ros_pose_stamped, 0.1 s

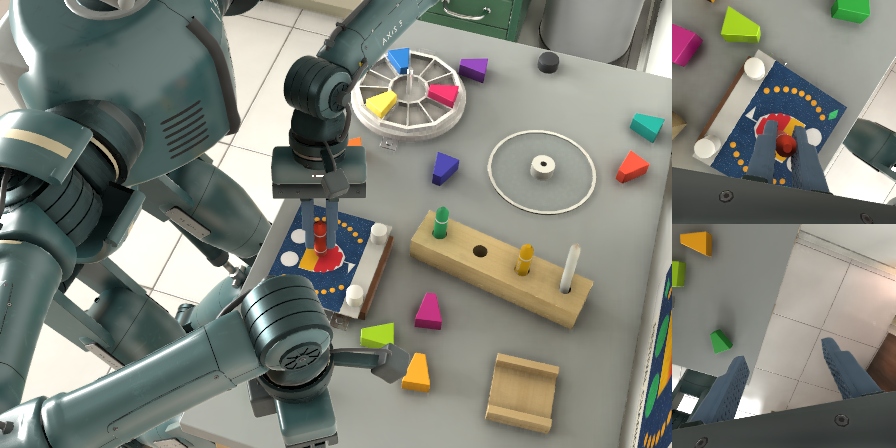R 382 -344 961, 4 2 -100, 53 -85 0, 72. L 292 -60 857, 11 -31 -94, -94 -33 0, 15. Base. Camera 537 -687 1830, -19 55 -82, 94 33 -1
right_pose: {position: {x: 0.3823, y: -0.3440, z: 0.9615}, orientation: {x: -0.961, y: -0.277, z: -0.023, w: 0.004}}
right_gripper: {position: 0.0720}
left_pose: {position: {x: 0.2923, y: -0.0602, z: 0.8566}, orientation: {x: 0.806, y: -0.569, z: 0.134, w: 0.098}}
left_gripper: {position: 0.0146}
base: {forward: 0.0000, left: 0.0000, turn_left: 0.000}

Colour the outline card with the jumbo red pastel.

right_pose: {position: {x: 0.3824, y: -0.3439, z: 0.9615}, orientation: {x: -0.961, y: -0.277, z: -0.023, w: 0.004}}
left_pose: {position: {x: 0.2919, y: -0.0451, z: 0.8546}, orientation: {x: 0.806, y: -0.569, z: 0.132, w: 0.095}}
left_gripper: {position: 0.0076}
